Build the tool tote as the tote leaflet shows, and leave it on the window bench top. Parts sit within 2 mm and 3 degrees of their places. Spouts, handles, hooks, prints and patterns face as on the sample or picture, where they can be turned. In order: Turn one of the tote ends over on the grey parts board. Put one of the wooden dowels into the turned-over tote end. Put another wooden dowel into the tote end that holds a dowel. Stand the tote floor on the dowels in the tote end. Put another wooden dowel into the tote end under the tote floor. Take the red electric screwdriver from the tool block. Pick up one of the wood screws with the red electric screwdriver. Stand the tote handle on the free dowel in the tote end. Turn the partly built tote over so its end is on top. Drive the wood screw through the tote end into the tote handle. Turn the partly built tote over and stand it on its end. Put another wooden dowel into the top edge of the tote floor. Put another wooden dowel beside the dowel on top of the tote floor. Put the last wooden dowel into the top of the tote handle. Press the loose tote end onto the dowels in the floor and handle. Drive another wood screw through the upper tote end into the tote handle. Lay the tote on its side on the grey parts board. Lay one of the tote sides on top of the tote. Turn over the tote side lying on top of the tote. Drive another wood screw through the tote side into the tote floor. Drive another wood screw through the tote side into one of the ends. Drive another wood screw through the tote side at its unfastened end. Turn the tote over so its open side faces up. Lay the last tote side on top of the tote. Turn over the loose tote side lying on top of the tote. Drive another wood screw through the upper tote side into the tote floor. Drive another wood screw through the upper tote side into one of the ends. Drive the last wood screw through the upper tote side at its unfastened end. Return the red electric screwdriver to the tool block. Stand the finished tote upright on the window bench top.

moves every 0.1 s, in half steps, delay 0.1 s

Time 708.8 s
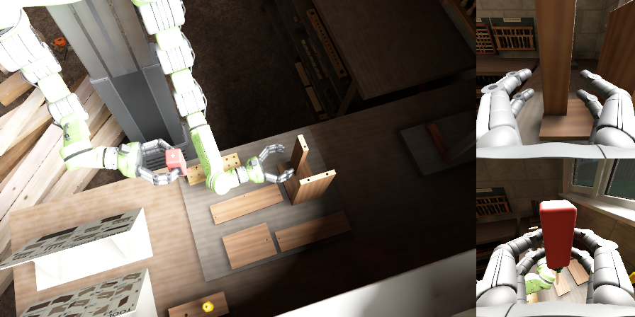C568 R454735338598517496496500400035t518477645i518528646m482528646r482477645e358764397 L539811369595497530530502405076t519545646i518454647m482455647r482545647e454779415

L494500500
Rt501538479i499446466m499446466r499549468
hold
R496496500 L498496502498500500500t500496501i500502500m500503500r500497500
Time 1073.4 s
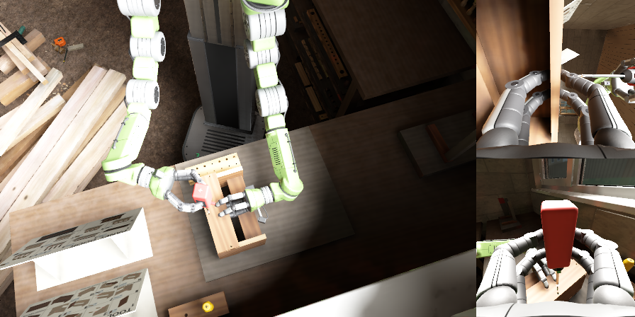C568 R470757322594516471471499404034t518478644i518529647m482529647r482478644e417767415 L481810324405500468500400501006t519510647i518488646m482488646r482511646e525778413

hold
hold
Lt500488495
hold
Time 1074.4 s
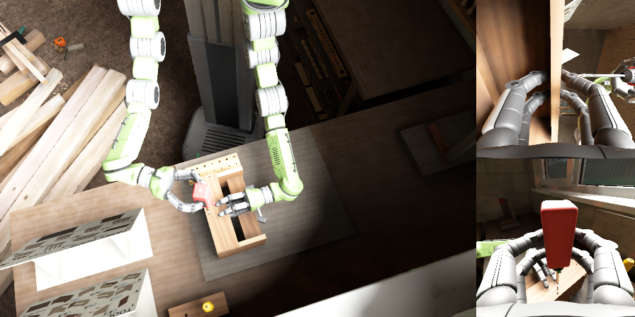C568 R470757322594516471471499404034t518478644i518529647m482529647r482478644e417767415 L481809324405500468500400501006t519510647i518488646m482489646r482511646e525778413

hold
hold
hold
hold
hold
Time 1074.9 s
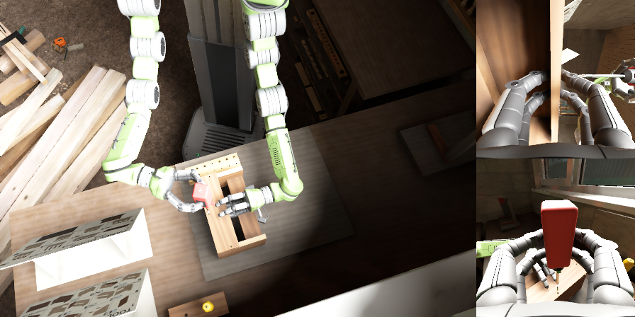C568 R470757322594516471471499404034t518478644i518529647m482529647r482478644e417767415 L482810324405500468500400501006t519510647i518488646m482489646r482511646e525778413

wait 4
R498498504
R496502504
R494506504
R494508504
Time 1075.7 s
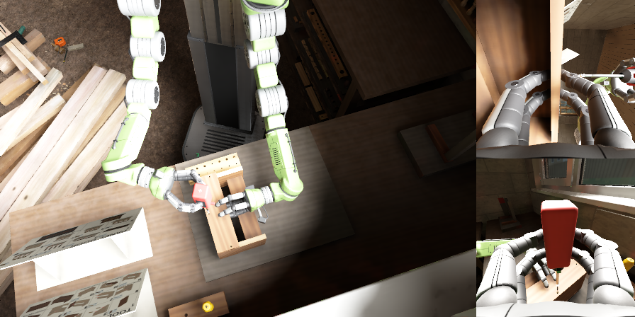C568 R470758322594516471471499404034t518478644i518529647m482529647r482478644e417767415 L482810324405500468500400501006t519510647i518488646m482489646r482511646e525778413

R496508504
R496510504
R498510504
R498510504
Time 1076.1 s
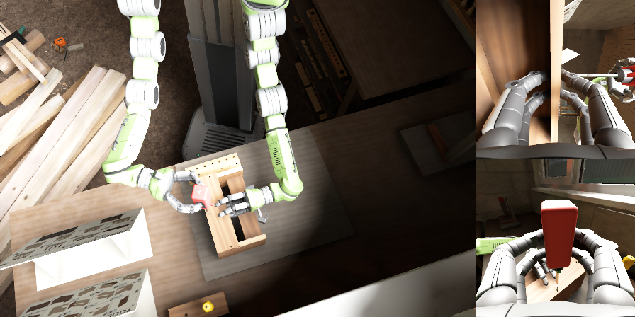C568 R469760322594516471471499404034t518478644i518529647m482529647r482478644e417768415 L482810324405500468500400501006t519510647i518488646m482489646r482511646e525778413

R500506504
R498502504
hold
hold
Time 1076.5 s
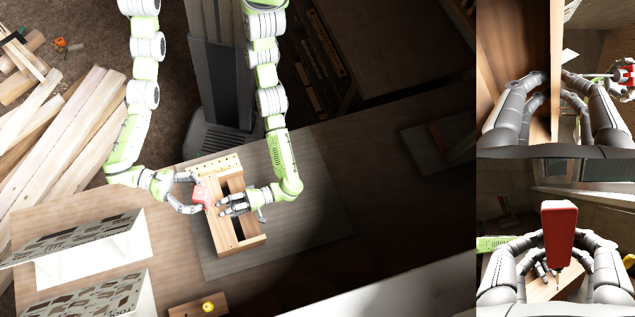C568 R469762322594516471471499404034t518478644i518529647m482529647r482478644e417769415 L482810324405500468500400501006t519510647i518488646m482489646r482511646e525778413

hold
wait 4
R500498504
hold
R500502506
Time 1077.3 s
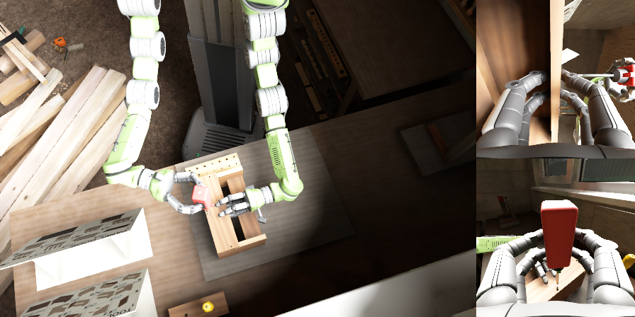C568 R469762322594516471471499404034t518478644i518529647m482529647r482478644e417769415 L482810324405500468500400501006t519510647i518488646m482489646r482511646e525778413

R500504506
R498506504
R498504504
R498502504
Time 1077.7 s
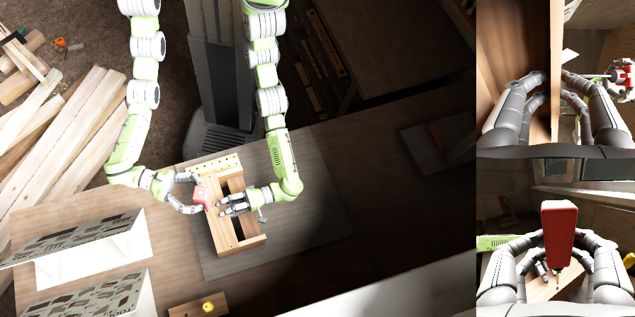C568 R470764322594516471471499404034t518478644i518529647m482529647r482478644e417769416 L482810324405500468500400501006t519510647i518488646m482489646r482511646e525778413

R500500504
hold
hold
R498500502
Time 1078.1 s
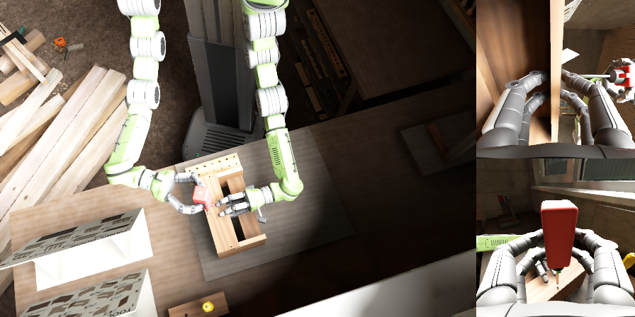C568 R470764322594516471471499404034t518478644i518529647m482529647r482478644e417770416 L481810324405500468500400501006t519510647i518488646m482489646r482511646e525778413

hold
hold
hold
R498506504
R498512504
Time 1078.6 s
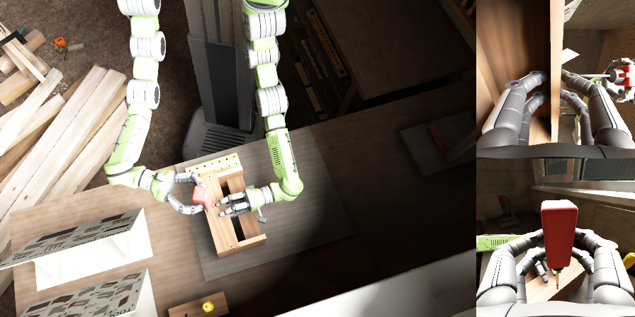C568 R470764322594516471471499404034t518478644i518529647m482529647r482478644e417769416 L481810324405500468500400501006t519510647i518488646m482489646r482511646e525778413

R500514504
R500516504 L500498502500502500500
R500518502
R500522500
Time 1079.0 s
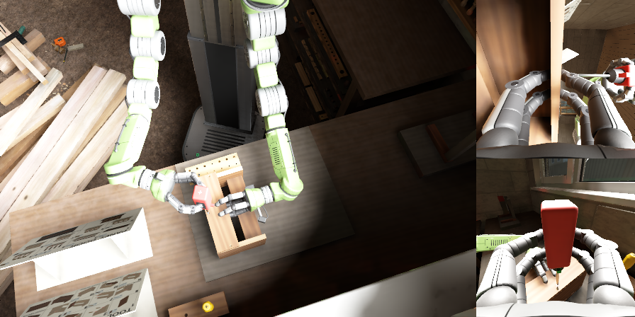C568 R470764322595515471471498404034t518478644i518529647m482529647r482479644e417770416 L481809324405500469500400501006t519510647i518488646m482489646r482511646e526778412

R500522502 L498498500
R500524502t500536481i500444464m500445465r500547471
R500524502504500502500
hold
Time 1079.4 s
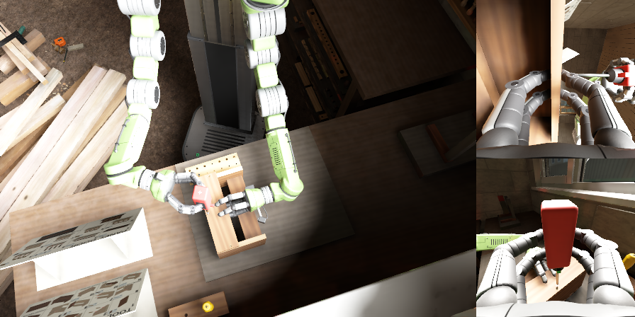C568 R469765322595515471471498404034t518478644i518529647m482529647r482478644e417770416 L481809324405500469500400501006t519510647i518488646m482489646r482511646e526778412

hold
hold
hold
hold
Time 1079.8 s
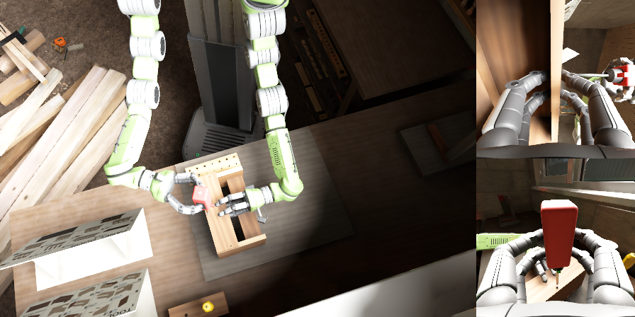C568 R469765322595515471471498404034t518478644i518529647m482529647r482478644e417770415 L481809324405500469500400501006t519510647i518488646m482489646r482511646e526778412

hold
hold
hold
hold
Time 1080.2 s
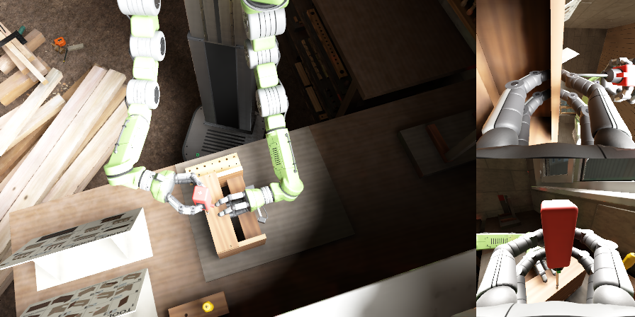C568 R469765322595515471471498404034t518478644i518529647m482529647r482478644e417770415 L481809324405500469500400501006t519510647i518488646m482489646r482511646e526778412

hold
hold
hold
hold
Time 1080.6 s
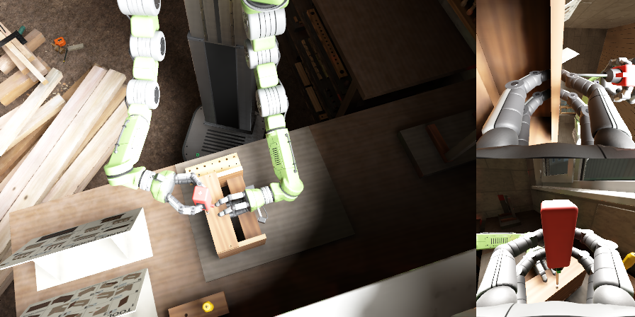C568 R469766322595515472471498404034t518478644i518529647m482529647r482478644e417770415 L481809324405500469500400501006t519510647i518488646m482489646r482511646e526778412

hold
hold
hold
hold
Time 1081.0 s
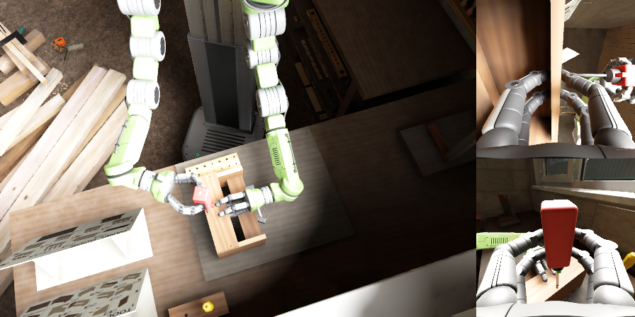C568 R469766322595515472471498404034t518478644i518529647m482529647r482478644e417770416 L481809324405500469500400501006t519510647i518488646m482489646r482511646e526778412

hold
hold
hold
L500500502t500492497i500513494m500512495r500488495
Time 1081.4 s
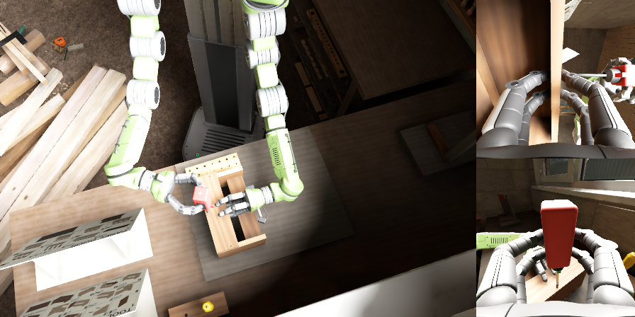C568 R469766322595515472471498404034t518478644i518529647m482529647r482478644e417770416 L481809324405500469500400501006t519510647i518488646m482489646r482511646e526778412

Lt500499499i500502499m500502499r500498499
Lt500501500i500499500m500499500r500501500
Lt500502500i500499500m500499500r500502500
Lt500502500i500499500m500499500r500502500
